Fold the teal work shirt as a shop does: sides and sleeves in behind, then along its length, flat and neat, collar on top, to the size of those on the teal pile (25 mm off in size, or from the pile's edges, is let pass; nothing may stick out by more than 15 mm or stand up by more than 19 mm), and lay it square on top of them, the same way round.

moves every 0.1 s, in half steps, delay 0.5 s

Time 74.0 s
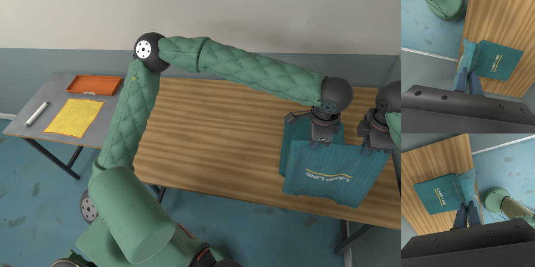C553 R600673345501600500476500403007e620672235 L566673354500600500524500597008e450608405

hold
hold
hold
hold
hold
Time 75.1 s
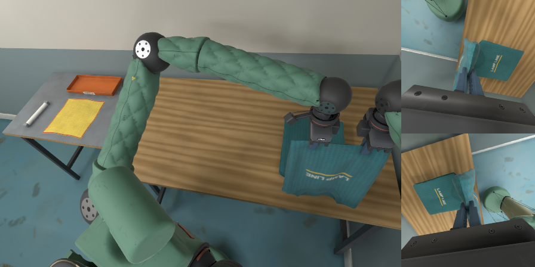C553 R600673346501600500476500403007e620672235 L566673354500600500524500597008e450608405

hold
hold
hold
hold
hold
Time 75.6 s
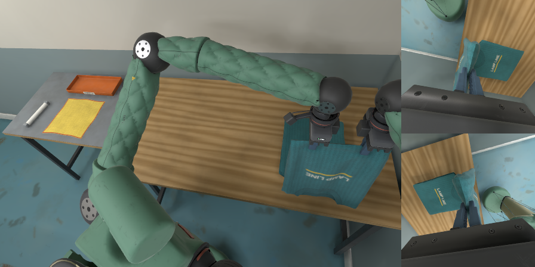C553 R600673346501600500476500403007e620672235 L566673354500600500524500597008e450608405

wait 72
R495502497 L496500495
R494506491 L496506492
R493512488 L493514488
R493516488 L493518488
R495522489 L495522489e521512497
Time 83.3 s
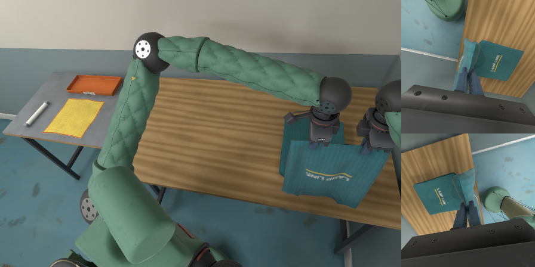C553 R600673346501600500476500403007e620672235 L566673354500600500524500597008e450608405

R496526492 L495526494e521512497
R497532498 L496532499
R497536508 L497536508
R503530521 L501532520
R504520529e504498519 L504522529
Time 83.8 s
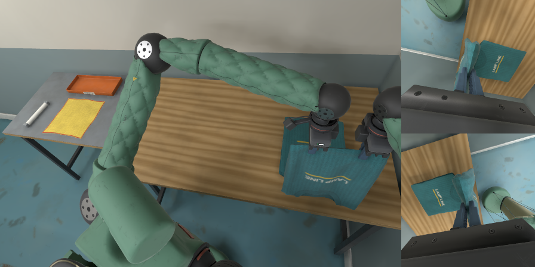C553 R599676344501600500476500403007e620674233 L566676352500600500524500597008e450608405

R506510541 L506512538
R507506543500500500500 L507506543e514522512
R509504547 L508502549e512522511
R509502547 L509502550e514522512
R509502547 L509504547
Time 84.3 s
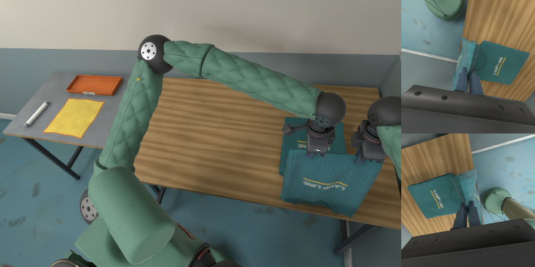C553 R600685346500600500476500403007e620677231 L566685354500600500524500597008e452611407

R507504546 L508504544
R508506544 L508504544
R507504543 L507506543e515524510
R508508542 L507510543e516524508
R508514542 L505514542e517526511
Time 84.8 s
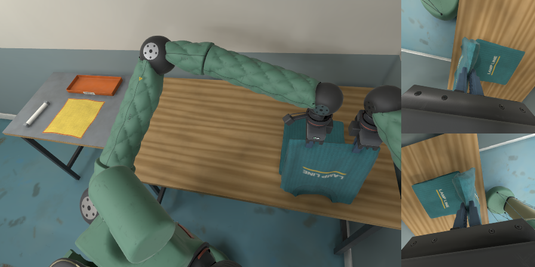C553 R603687357500600500476500403007e621675240 L569688366500600500524500597008e451614411

R506518541 L506518541
R506520541 L506520541
R505522539 L507522539
R507522539e501504537 L506524538
R507522536e501504534 L507524536
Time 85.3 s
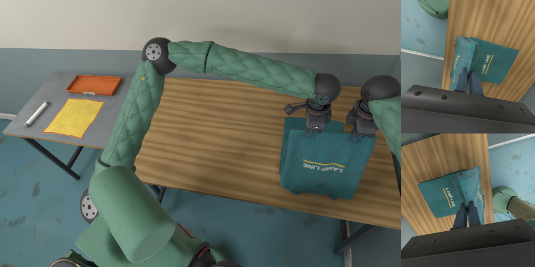C553 R605690369500600499476500403007e622674250 L572690377500600500524500597008e451618415

R505522535e500504539 L505524535
R505524535 L505522535
R505524535 L505526535e522530507
R507526536 L505528535e523530506
R507528536 L505528535
